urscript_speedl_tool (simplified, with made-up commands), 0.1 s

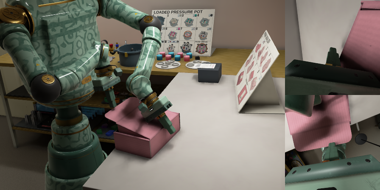R -161 556 1261, 15 98 -10, -51 -1 -86, 0. L 58 634 1162, 53 79 -31, -68 62 39, 0. Base. Camera 1480, -3 38 92, 100 8 0

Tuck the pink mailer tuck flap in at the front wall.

right: speedl(in_tool([-0.015, -0.089, 0.041, 0.00, 0.00, 0.00]), a=5)
right: rq_move(255)
left: speedl(in_tool([0.000, 0.000, 0.000, 0.00, 0.00, 0.00]), a=5)
left: rq_move(255)
set_base([0.000, 0.000, 0.00])
